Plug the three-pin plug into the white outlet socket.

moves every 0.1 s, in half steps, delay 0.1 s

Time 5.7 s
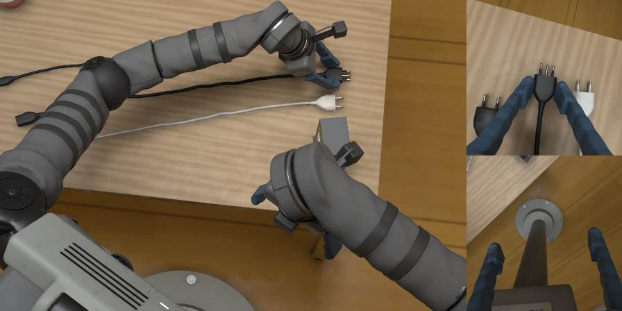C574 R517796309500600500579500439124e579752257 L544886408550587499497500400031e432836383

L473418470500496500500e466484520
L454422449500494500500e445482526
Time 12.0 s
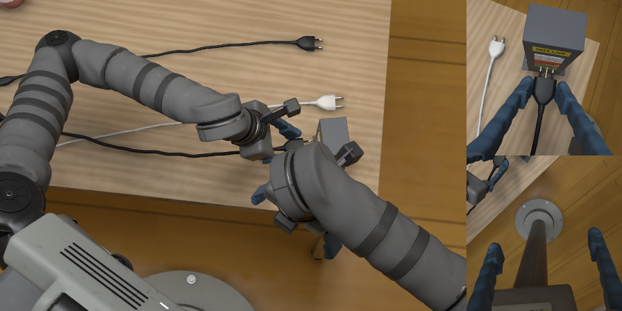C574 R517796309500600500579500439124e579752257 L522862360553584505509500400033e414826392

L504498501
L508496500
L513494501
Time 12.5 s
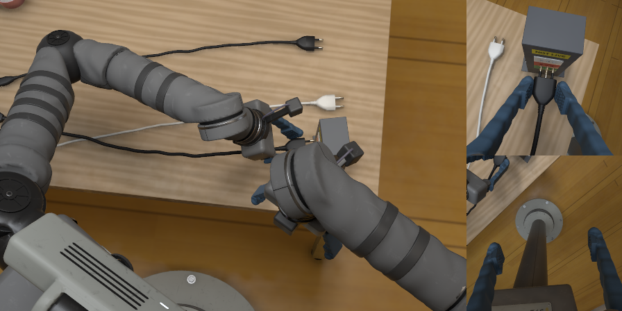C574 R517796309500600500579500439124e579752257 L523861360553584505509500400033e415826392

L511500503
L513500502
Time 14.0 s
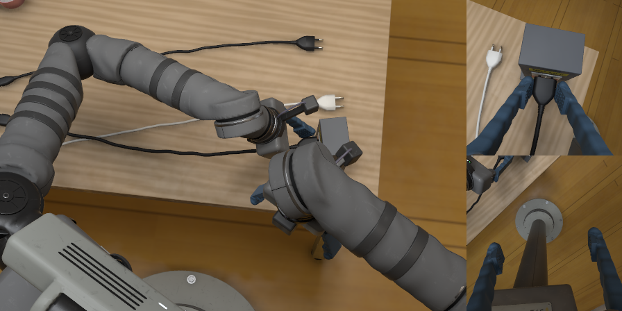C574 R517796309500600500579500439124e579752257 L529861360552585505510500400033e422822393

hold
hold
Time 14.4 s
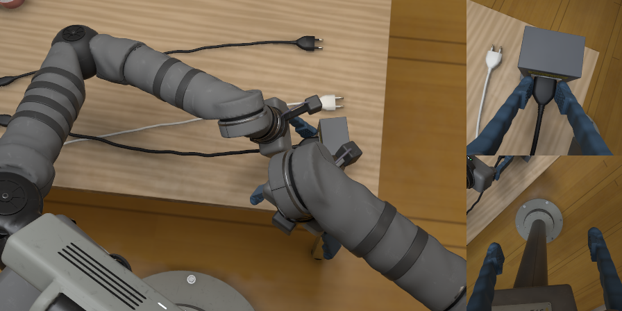C574 R517796309500600500579500439124e579752257 L529861361551586505510500400033e423822393

L502498499
L496498499
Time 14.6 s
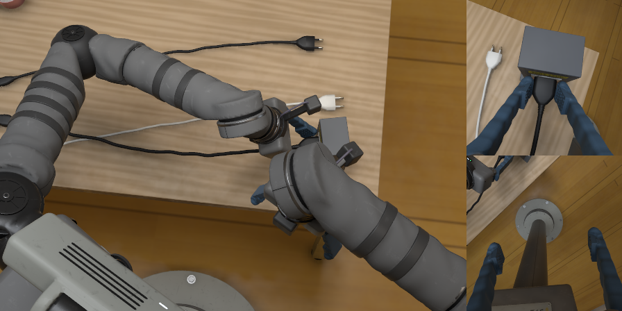C574 R517796309500600500579500439124e579752257 L529861361552585505510500400033e422822393

hold
hold
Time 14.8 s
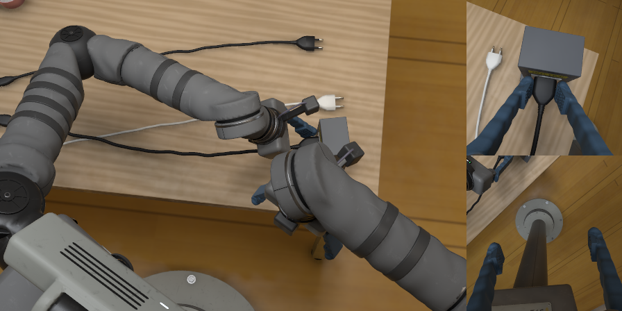C574 R518796309500600500579500439124e580752257 L529861361553585506510500400033e421823393

hold
L500500500500500500500
hold
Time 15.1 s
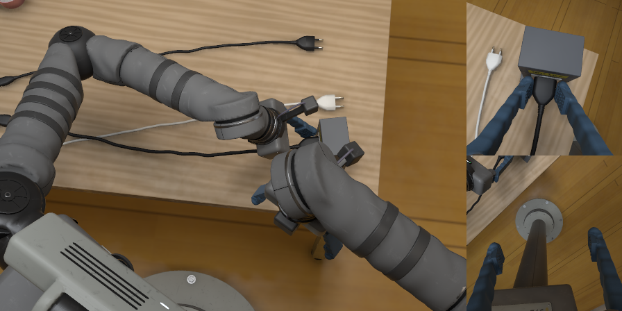C574 R517796309500600500579500439124e579752257 L529861361553584506510500400033e421823393

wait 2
L498500501500500500523
hold
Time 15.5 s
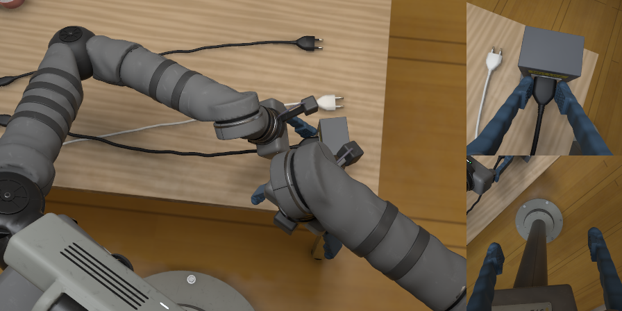C574 R517796309500600500579500439124e579752257 L529861361553584506510500400033e421823393

hold
hold
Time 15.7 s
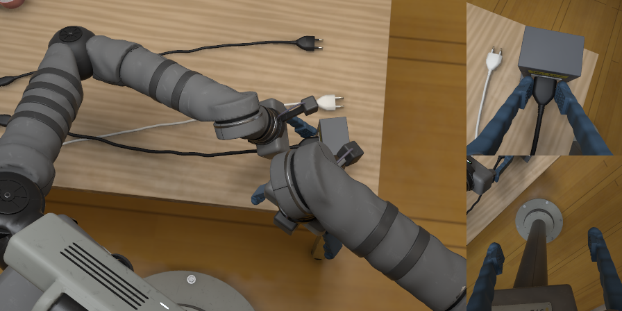C574 R517796309500600500579500439124e579752257 L529861361553584506510500400033e421823393

hold
hold
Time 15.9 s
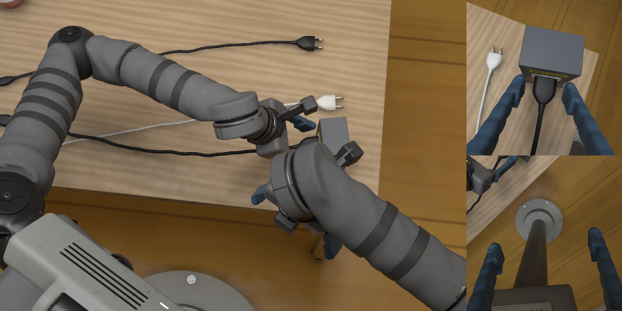C574 R517796309500600500579500439124e579752257 L529861361553584506510500400056e421823393

L500498500
L493484498
L485464498500502500500
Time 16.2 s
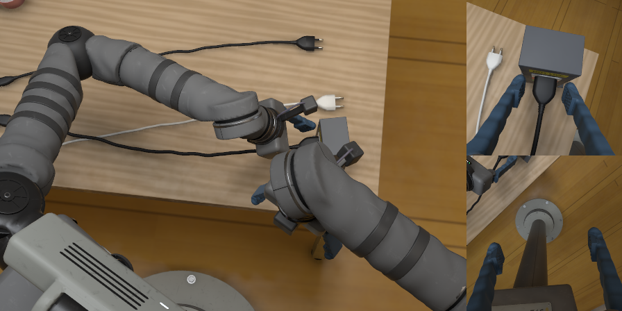C574 R517796309500600500579500439124e579752257 L529861361553584506510500400056e421823393

L470436496
L459416495
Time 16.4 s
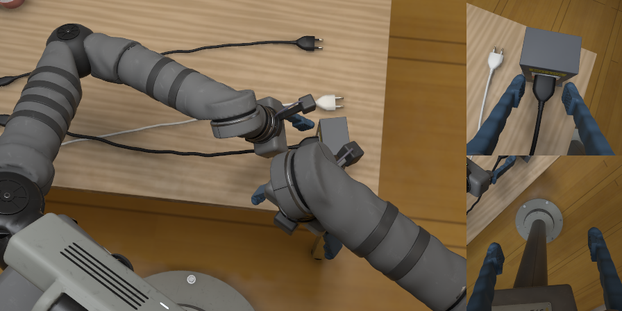C574 R517796309500600500579500439124e579752257 L528858360554584506509501400056e420822394

L450406494
L446406495
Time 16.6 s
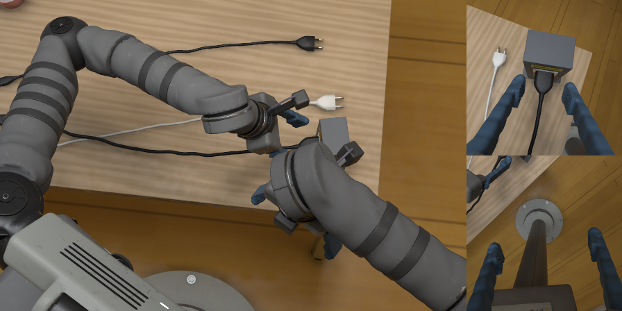C574 R517796309500600500579500439124e579752257 L524850360554584505509501400056e419818395

L453420495
L463438496
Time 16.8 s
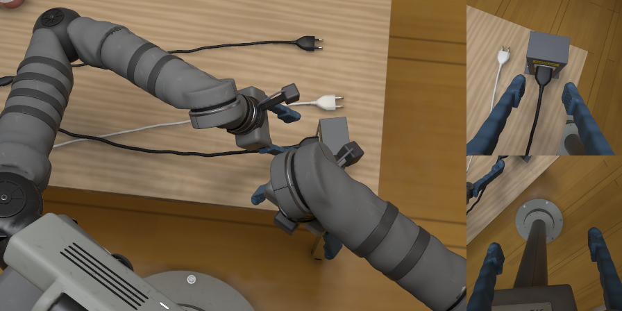C574 R517796309500600500579500439124e579752257 L519842360554584506509501400056e417813397

L479462498
L489482499
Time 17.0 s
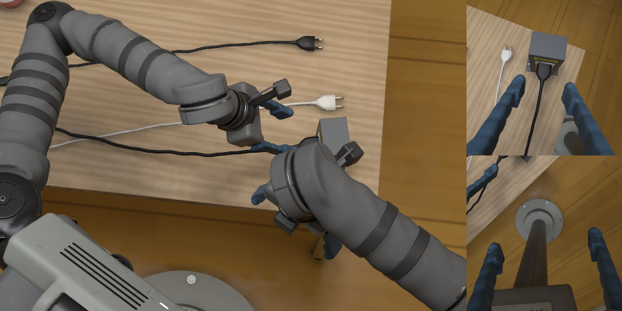C574 R517796309500600500579500439124e580752257 L516837359554584505509501400056e415810398

hold
hold
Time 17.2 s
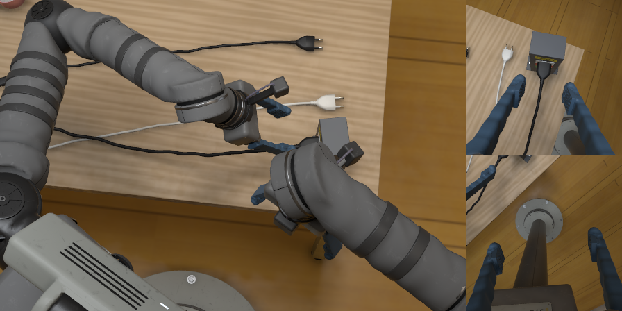C574 R517796309500600500579500439124e579752257 L516836359554584505509500400056e414808399

hold
hold
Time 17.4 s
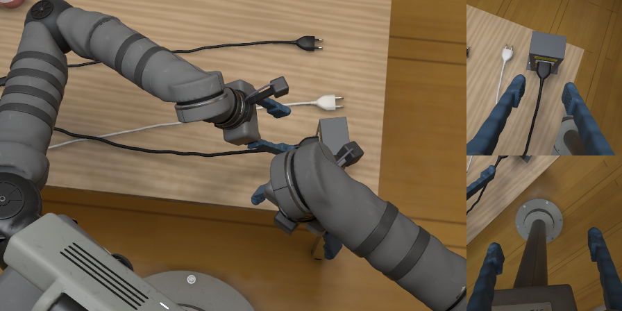C574 R517796309500600500579500439124e579752257 L516836359554584505509500400056e414808399

hold
hold
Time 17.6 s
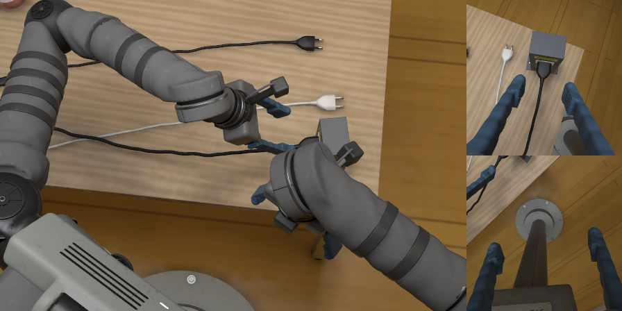C574 R517796309500600500579500439124e579752257 L516836359553584505509500400056e414808399

hold
hold
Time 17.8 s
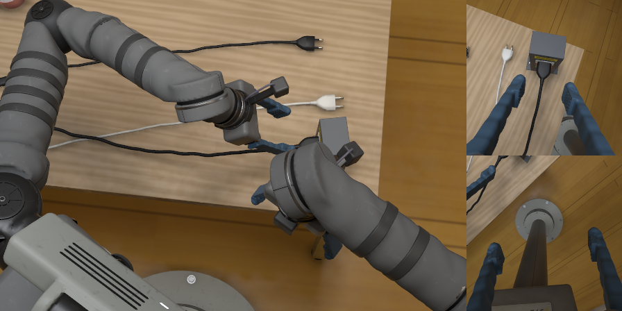C574 R517796309500600500579500439124e579752257 L516836359553584505509500400056e414808399

hold
hold
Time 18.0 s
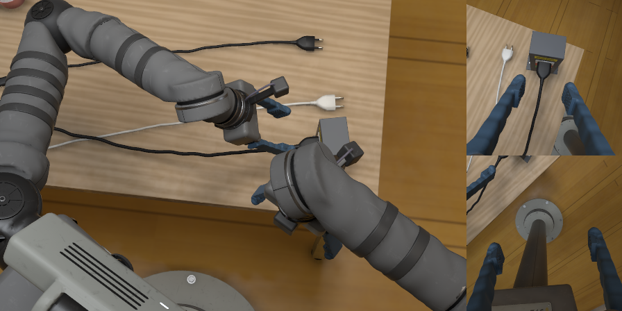C574 R517796309500600500579500439124e579752257 L516836359553584505509500400056e414808399

done
